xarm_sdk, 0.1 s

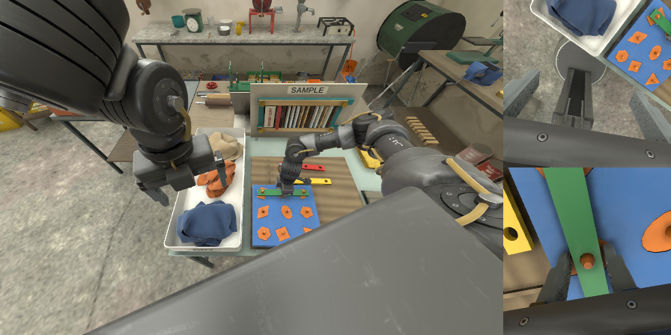R 415 -314 51, 0 0 -100, -92 38 0, 40. L 317 19 480, 0 0 -100, 0 -100 0, 110. Camera 118 -28 788, 54 -22 -81, -38 -93 0
right.set_servo_cartesian([415.3, -314.4, 51.4, 179.8, 0.1, -112.4])
right.set_gripper_position(306)
left.set_servo_cartesian([316.8, 19.2, 480.0, -180.0, 0.0, 0.1])
left.set_gripper_position(850)

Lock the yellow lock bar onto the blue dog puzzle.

right.set_servo_cartesian([414.8, -315.9, 63.7, 179.9, 0.1, -112.4])
right.set_gripper_position(360)
left.set_servo_cartesian([316.6, 19.2, 480.2, -180.0, 0.0, 0.1])
